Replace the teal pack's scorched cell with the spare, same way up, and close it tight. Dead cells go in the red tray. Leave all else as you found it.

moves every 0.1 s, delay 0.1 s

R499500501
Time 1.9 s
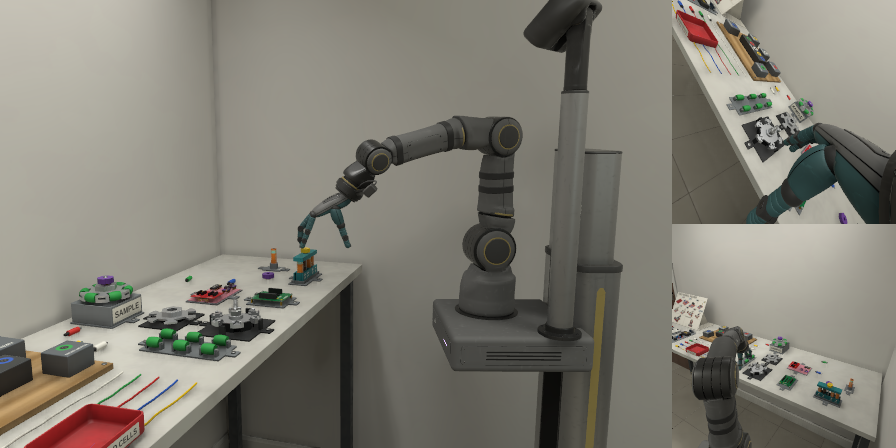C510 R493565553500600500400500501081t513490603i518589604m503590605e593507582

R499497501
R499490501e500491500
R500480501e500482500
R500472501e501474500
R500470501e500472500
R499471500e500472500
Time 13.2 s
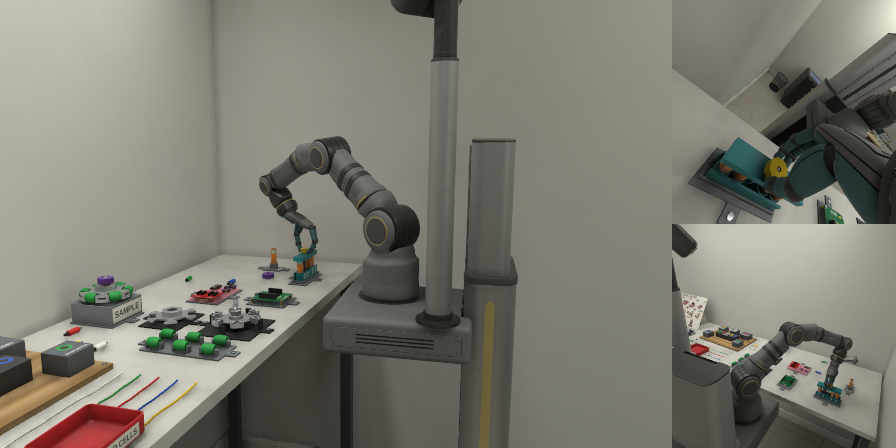C510 R475589657500600499589500454020t514522605i520555605m506555605e495519607

R499499500501440500500t499520493i498490496m499490496
R499499500500435500500t499521493i498489496
R499499500500433500500t499522492m499489495
R499499499500433500500t499523492i498488496
R499499499500433500500
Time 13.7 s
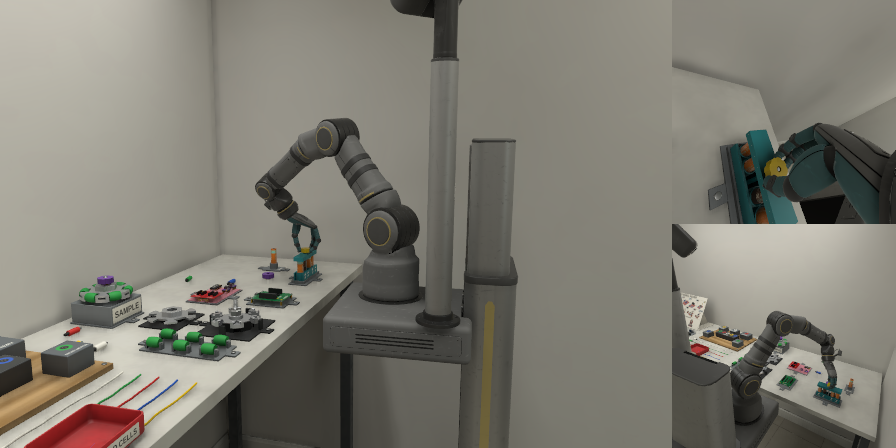C510 R475589657500600500592500538019t515523604i520554605m504554605e500507596

R499499499500433500500t499522492
R499499499500433500500
R499500499500434500500
R499499499500438500500
R499499499500446500500
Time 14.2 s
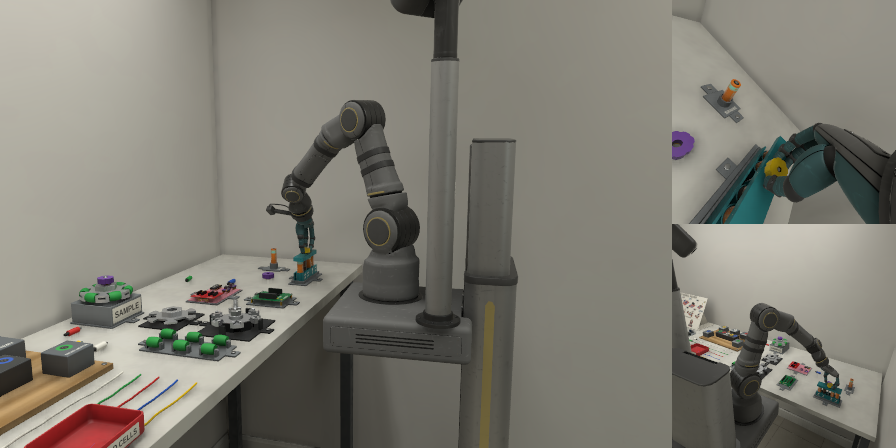C510 R475589657500600499522501598019t514523604i520555605m504554605e514497585

R499500499500453501500
R499500499500459501500
R499500500500466501500
R499500500501471500500
R500500501501475500500
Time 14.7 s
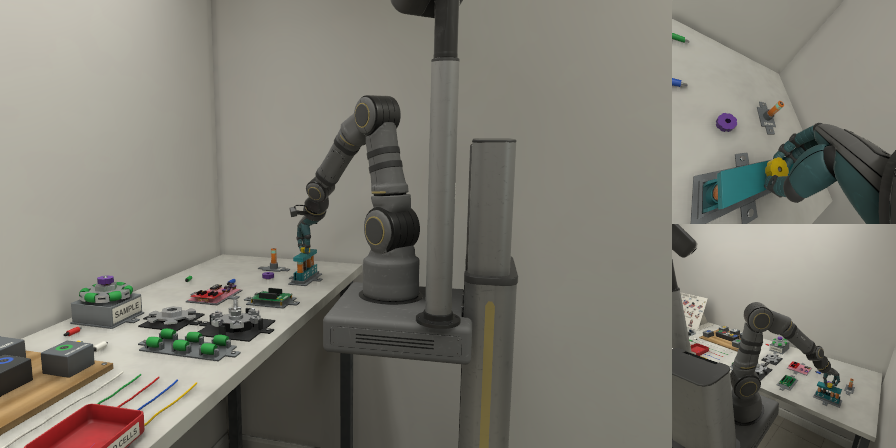C510 R475589656500600499460501592019t513523604i520555605m504555605e523495581

R500500501500476500500
R500500501500475500500t499521492m501488495
R499500500500469500500e515503516
R498500500500461500500
R498499500500454501500
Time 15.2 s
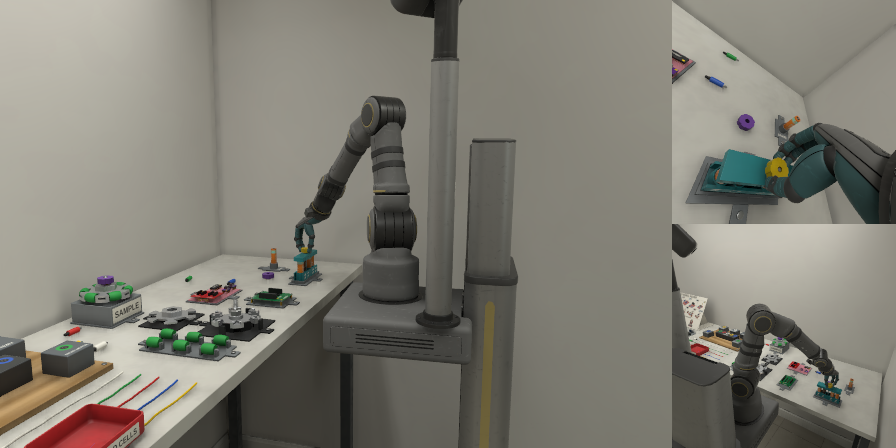C510 R476589656501600500429501570019t513523604i520554605m505555605e527495585

R498499500499446501500
R498499500499439501500
R499499500500435501500
R500499501500433501500
R501499501500433500500e505535551
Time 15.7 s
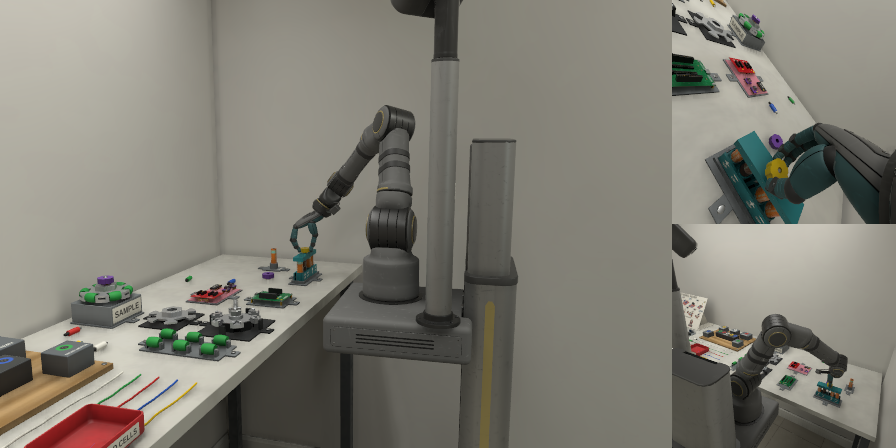C510 R475589656500600500401500487019t511522604i520554605m506555605e535503604

R501500501500434500500
R501500500500434500500t502523492
R500500500500434500500
R500499500500434499500
R500499500500435499500
